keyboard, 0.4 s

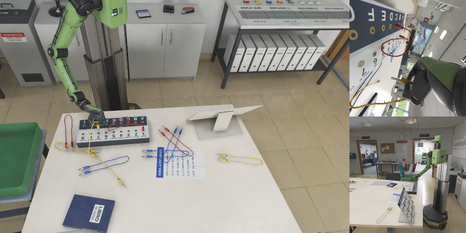R -345 1179 859, 20 30 -93, 98 -7 18, 2, tips 17 34 107, 19 56 108, 7 45 63, -10 43 56. Base. Camera 1358, 6 77 63, 100 -8 0

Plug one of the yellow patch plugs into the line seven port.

> a16 f20 w24 i4 e1 j1 x2
